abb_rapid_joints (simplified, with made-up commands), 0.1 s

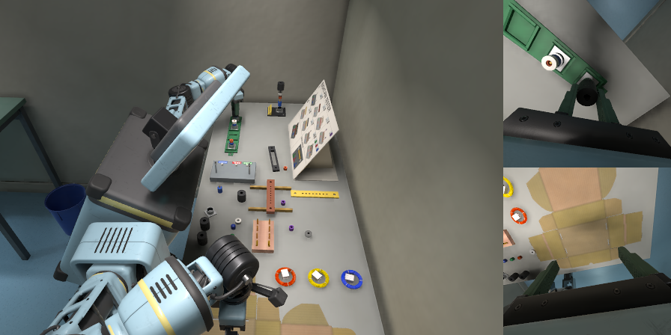R joints 34 117 23 124 126 -94 41, 341 -364 278, 0 0 -100, 0 -100 0, 110. L joints 144 102 -106 59 82 -93 164, 243 816 66, 0 1 -100, -46 89 1, 34. Torso joints 354. Base. Camera 388 -695 983, -3 76 -65, 100 4 0
T_ROB_R: MoveAbsJ [33.7,116.7,22.8,124.4,126.3,-94.0,40.5], v10, fine, tool0;
T_ROB_R: g_MoveTo 110.0;
T_ROB_L: MoveAbsJ [144.2,102.2,-106.4,58.9,82.0,-92.8,164.4], v10, fine, tool0;
T_ROB_L: g_MoveTo 33.7;
Set_torso [354.3];
Set_base [0.0,0.0,0.0];

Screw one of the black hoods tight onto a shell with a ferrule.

T_ROB_L: MoveAbsJ [143.7,102.1,-108.2,58.6,83.3,-90.8,163.4], v80, fine, tool0;
T_ROB_L: g_MoveTo 29.8;
Set_base [0.0,-0.1,0.0];
